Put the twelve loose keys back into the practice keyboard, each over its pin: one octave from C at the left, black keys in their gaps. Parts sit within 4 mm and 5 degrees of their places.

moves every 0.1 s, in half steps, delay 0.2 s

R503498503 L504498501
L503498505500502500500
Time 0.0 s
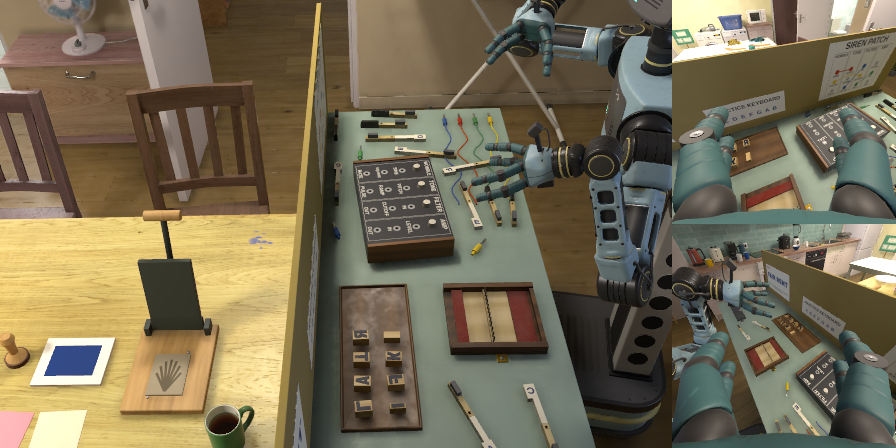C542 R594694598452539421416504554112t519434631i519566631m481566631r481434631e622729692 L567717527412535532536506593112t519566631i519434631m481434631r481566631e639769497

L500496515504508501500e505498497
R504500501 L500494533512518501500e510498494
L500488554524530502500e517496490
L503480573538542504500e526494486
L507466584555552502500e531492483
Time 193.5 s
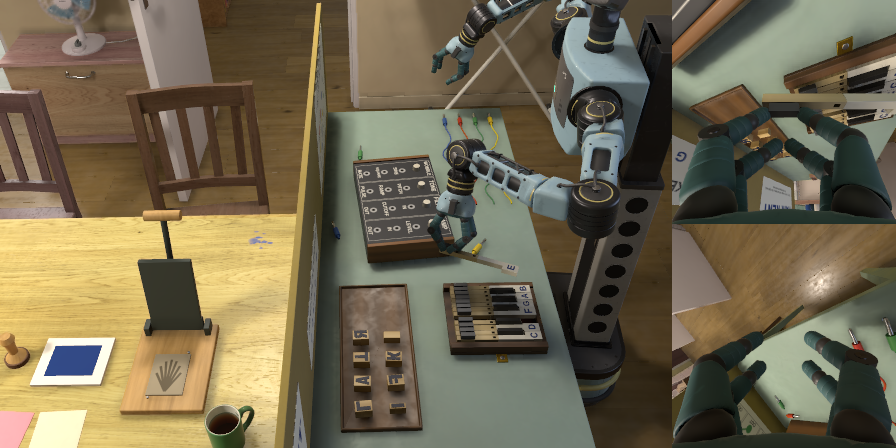C542 R574782738458589517573544447042t519471631i519529631m481529631r481471631e668717755 L554780534486591462593500464026t519521631i519479631m481492626r481508627e619724505

L525526373499460502500
L526540381497462501500
L525550400497468501500
L522554421498476499500
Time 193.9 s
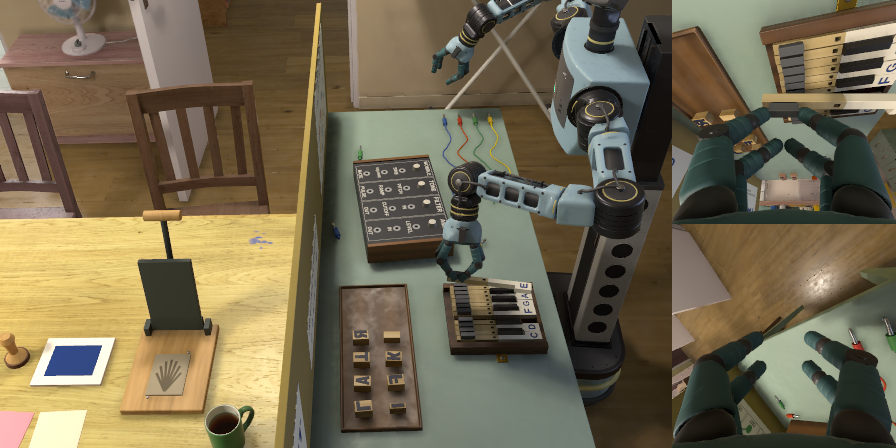C542 R574782737458589517573544447042t519471631i519529631m481529631r481471631e668717755 L557783516494592460599500483026t519521631i519479631m481492626r481508627e627723503

L515546448500484500500
L511534472
L506518489
hold
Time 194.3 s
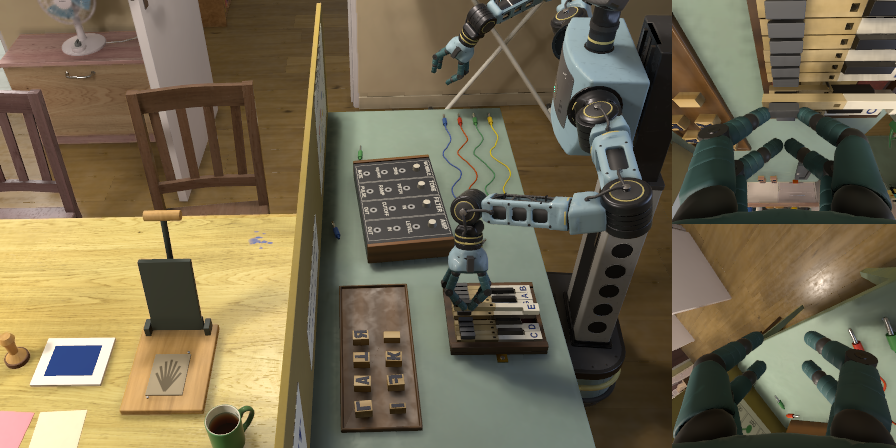C542 R574782737458589517573544447042t519471631i519529631m481529631r481471631e668717755 L560791503499591459600499497026t519521631i519479631m481492626r481508627e631722502

L502502501
hold
hold
hold
hold
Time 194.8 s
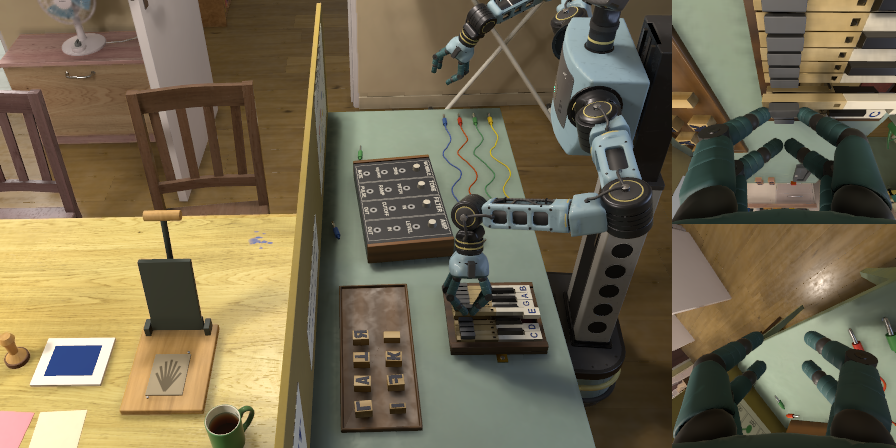C542 R574782737458589517573544447042t519471631i519529631m481529631r481471631e668717755 L560793503499591459600500497026t519521631i519479631m481492626r481508627e631722502

hold
hold
L501498503
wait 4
L504500501
L503502503498498499500
L504506501
L504510501499498502500
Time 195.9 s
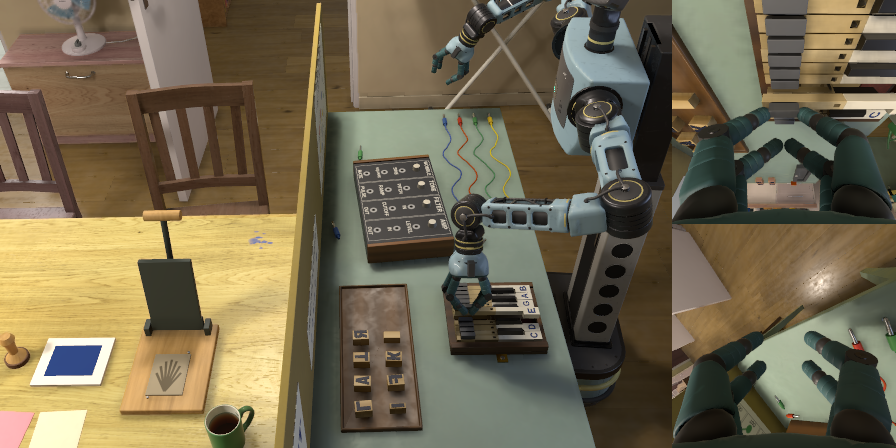C542 R574782737458589517573544447042t519471631i519529631m481529631r481471631e668717755 L560793503499591459600500497026t519521631i519479631m481492626r481508627e631722502

L504512501
L504512501
L504512501
L502514501
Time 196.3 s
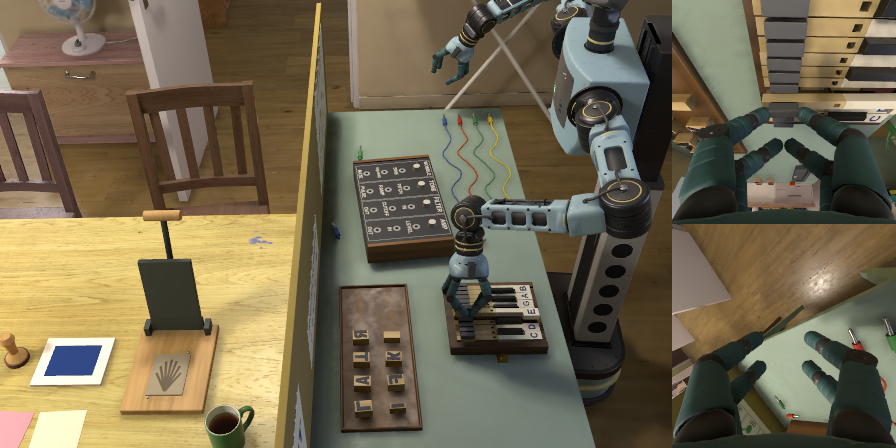C542 R574782737458589517573544447042t519471631i519529631m481529631r481471631e668717755 L560795504499591459600500498026t519521631i519479631m481492626r481508627e630722502

L503514499
L501514498
L500514500
L500514500
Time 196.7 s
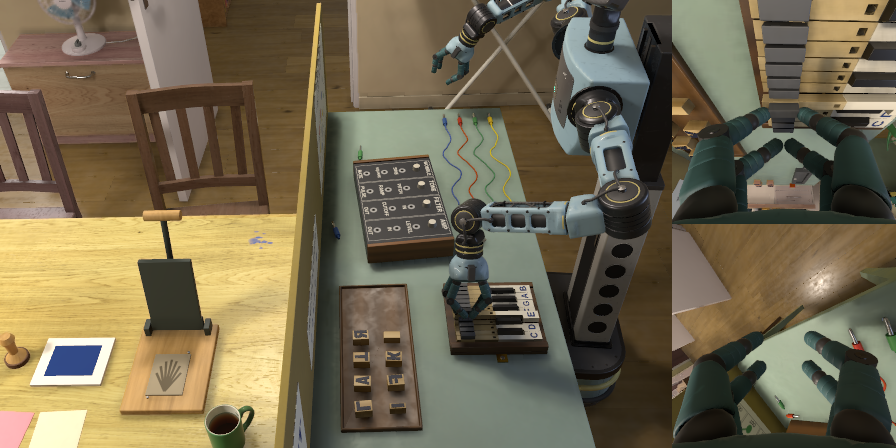C542 R574782737458589517573544447042t519471631i519529631m481529631r481471631e668717755 L561797504499591459600500498026t519521631i519479631m481492626r481508627e630723502

L500514500501502498500
L500514500500502496500
L500512500
L502508501
